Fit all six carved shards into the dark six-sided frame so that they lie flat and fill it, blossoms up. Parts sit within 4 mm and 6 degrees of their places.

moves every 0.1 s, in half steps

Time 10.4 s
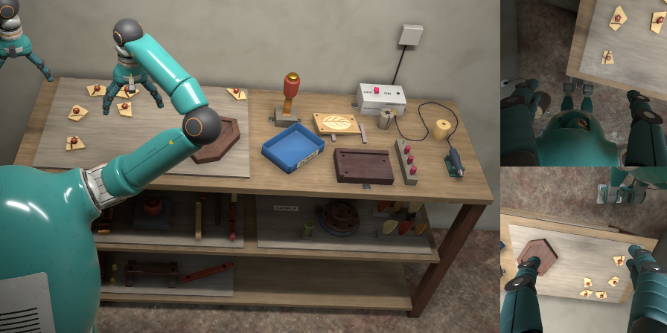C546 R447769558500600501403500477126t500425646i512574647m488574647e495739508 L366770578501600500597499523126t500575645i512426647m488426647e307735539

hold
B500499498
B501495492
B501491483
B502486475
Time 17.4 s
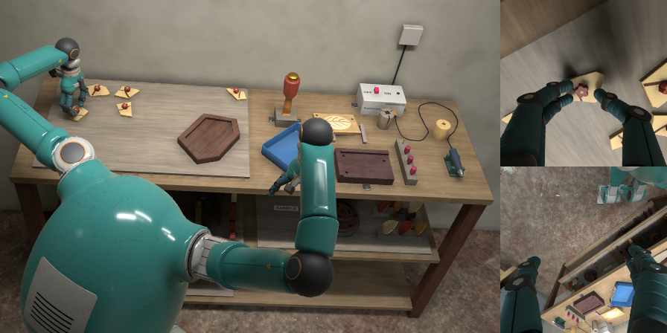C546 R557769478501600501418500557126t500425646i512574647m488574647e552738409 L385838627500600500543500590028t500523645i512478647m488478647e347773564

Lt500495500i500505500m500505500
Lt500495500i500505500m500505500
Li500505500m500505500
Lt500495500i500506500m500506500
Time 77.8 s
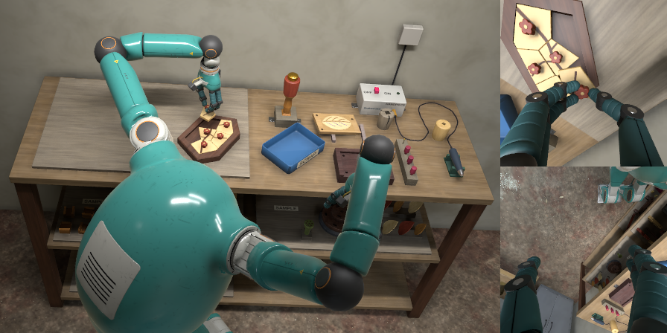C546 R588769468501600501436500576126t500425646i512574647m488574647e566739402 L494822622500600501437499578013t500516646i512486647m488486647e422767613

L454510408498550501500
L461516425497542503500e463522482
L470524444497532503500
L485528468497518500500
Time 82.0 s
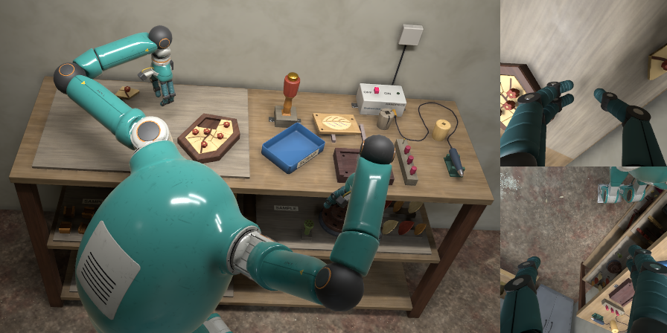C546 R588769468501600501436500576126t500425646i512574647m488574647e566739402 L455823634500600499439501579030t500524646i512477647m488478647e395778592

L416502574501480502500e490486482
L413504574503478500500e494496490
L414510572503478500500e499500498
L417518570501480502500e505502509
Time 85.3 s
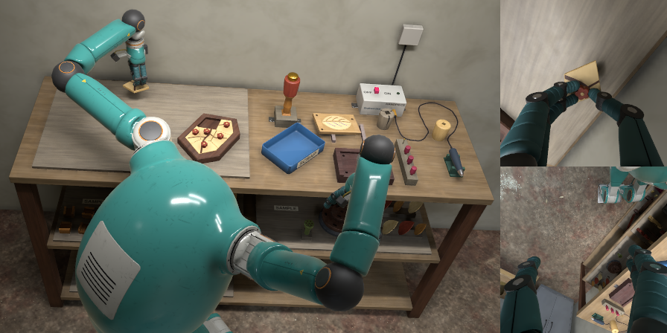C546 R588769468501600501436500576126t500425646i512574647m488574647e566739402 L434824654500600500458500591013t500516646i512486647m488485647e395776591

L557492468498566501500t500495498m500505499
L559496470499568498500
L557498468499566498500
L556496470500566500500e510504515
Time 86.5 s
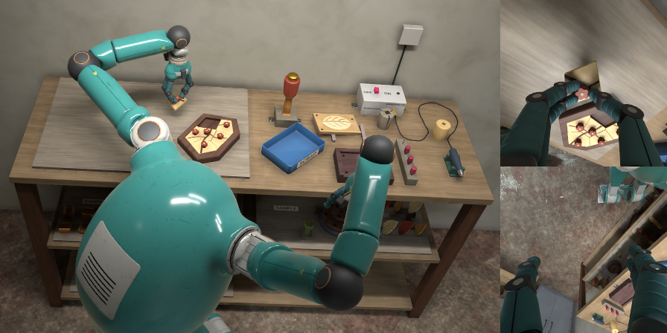C546 R588769468501600501436500576126t500425646i512574647m488574647e566739402 L472823634500600500588500548013t500516646i512486647m488485647e405773602

L557500468500566500500
L556500470500566500500
L557502471500566500500
L559504470499566498500
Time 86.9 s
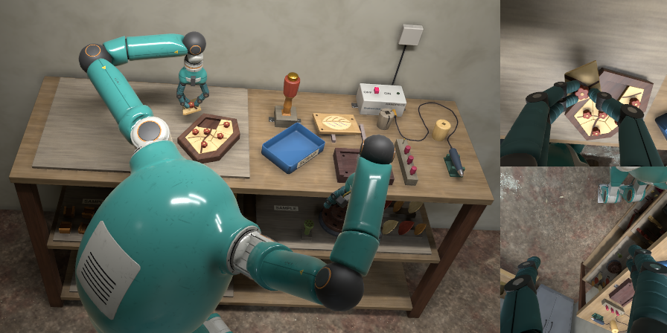C546 R588769468501600501436500576126t500425646i512574647m488574647e566739402 L484823627499600500600501501013t500516646i512486647m488485647e413770608

L556504470499566498500
L554506471500562500500
L545512476500554500500
L535518480500542500500
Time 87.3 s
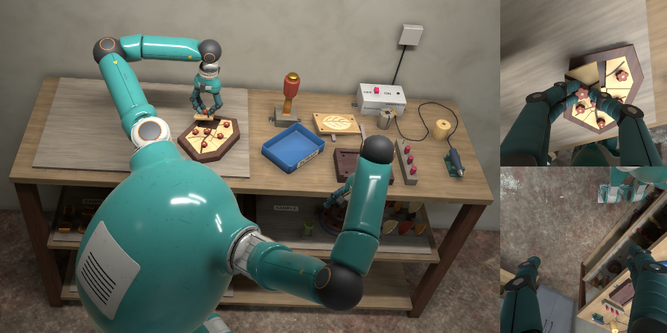C546 R588769468501600501436500576126t500425646i512574647m488574647e566739402 L496825621499600500590501456013t500516646i512486647m488485647e422767613

L519526488499524498500
L507530496
L500520500
hold
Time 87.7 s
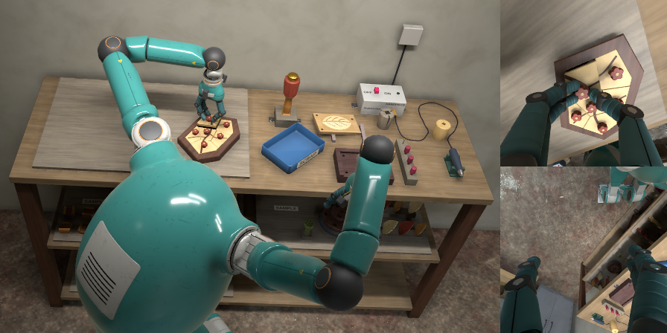C546 R588769468501600501436500576126t500425646i512574647m488574647e566739402 L498830619500600499585500447013t500516646i512486647m488485647e424768614

hold
hold
L501502502501500502500
L503506500504502505500
L503508500
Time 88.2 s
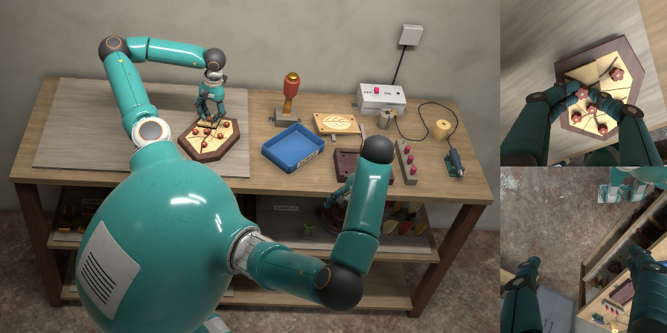C546 R588769468501600501436500576126t500425646i512574647m488574647e566739402 L498830619498600501584502446013t500516646i512486647m488485647e425767614

L500510500
L498510501
L500510500
L500508500
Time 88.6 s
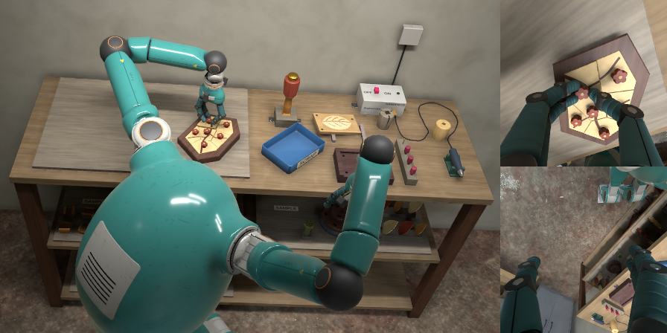C546 R588769468501600501436500576126t500425646i512574647m488574647e566739402 L498832619498600501584502446013t500516646i512486647m488485647e426768615

L500508500
L500506500
L500504500
Lt500498499i500502499m500503499
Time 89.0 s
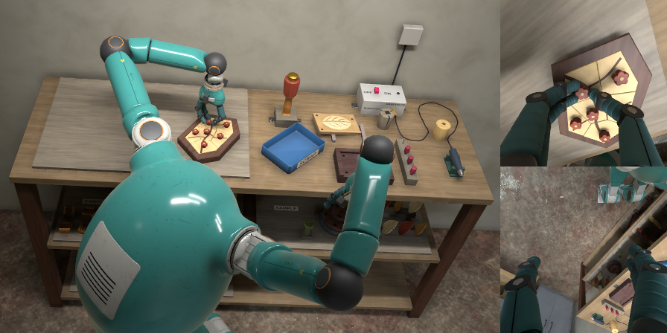C546 R588769468501600501436500576126t500425646i512574647m488574647e566739402 L498834619498600501584502446013t500516646i512486647m488485647e426768615

Lt500501500i500501500m500501500
Lt500501500i500498500m500498500
Lt500502500i500497500m500497500
Lt500504500i500495500m500495500
Lt500507500i500492500m500493500
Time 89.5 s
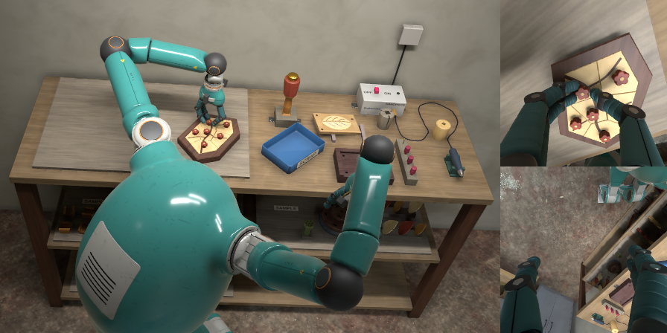C546 R588769468501600501436500576126t500425646i512574647m488574647e566739402 L498834619498600501584502446018t500518646i512484647m488482647e426768615

Lt500505500
Lm500497499
hold
hold
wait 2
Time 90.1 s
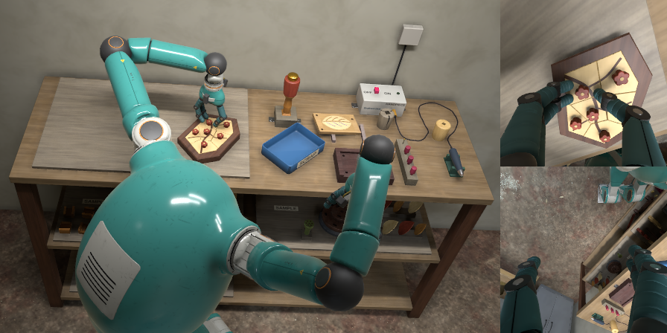C546 R588769468501600501436500576126t500425646i512574647m488574647e566739402 L498834619498600501584502446029t500523646i512477647m488477647e426768615

L500482500
L500460500
L500434500
L500414497499500498500t500504500i500497500m500497500
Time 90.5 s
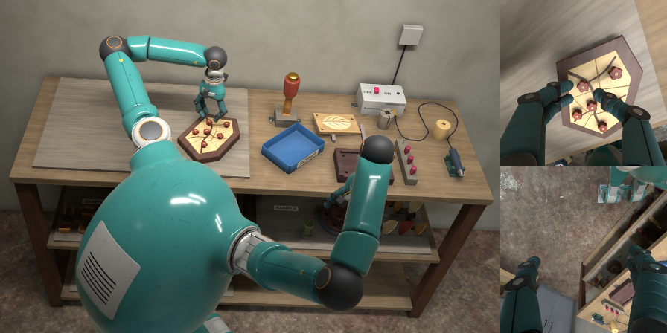C546 R588769468501600501436500576126t500425646i512574647m488574647e566739402 L498826619498600501584502446029t500523646i512477647m488477647e425767614

L499400487t500512500i500488500m500488500
L500398476499500498500t500515500i500485500m500485500
L500424457
L501458443
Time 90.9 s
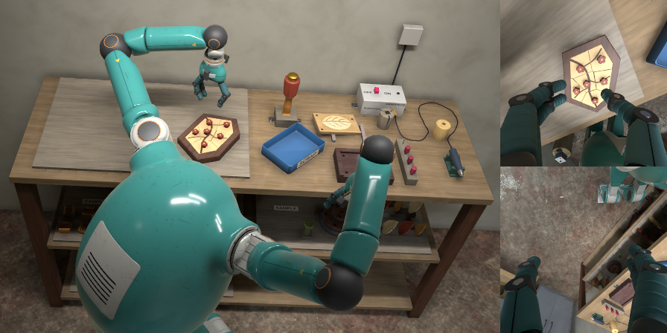C546 R588769468501600501436500576126t500425646i512574647m488574647e566739402 L498806614500600500584500446055t500536646i512465647m488465647e426764614

L502484448500500500500
L501496462
L501500480
hold
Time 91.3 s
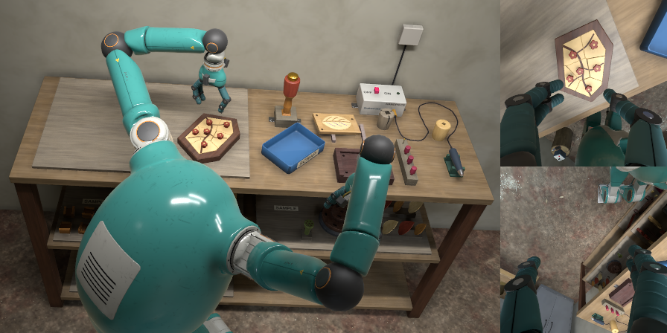C546 R588769468501600501436500576126t500425646i512574647m488574647e566739402 L499804605500600500584501446059t500539646i512462647m488462647e427763614

L500500500
hold
hold
hold
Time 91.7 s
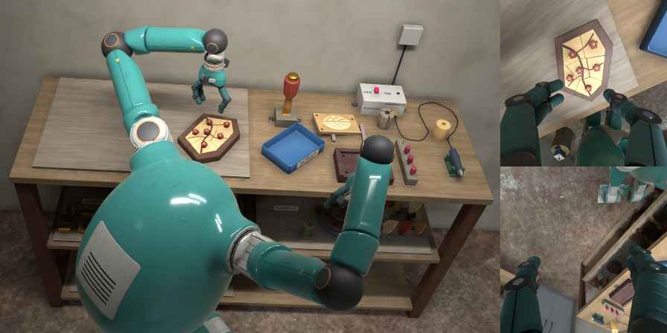C546 R588769468501600501436500576126t500425646i512574647m488574647e566739402 L499804605500600500584500446059t500539646i512462647m488462647e427763614

hold
hold
hold
hold
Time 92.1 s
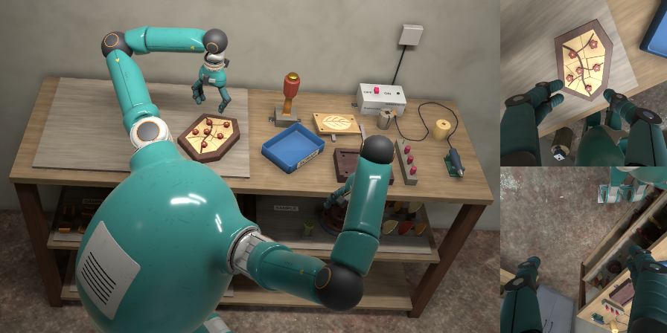C546 R588769468501600501436500576126t500425646i512574647m488574647e566739402 L499804605500600500584500446059t500539646i512462647m488462647e427763614

done
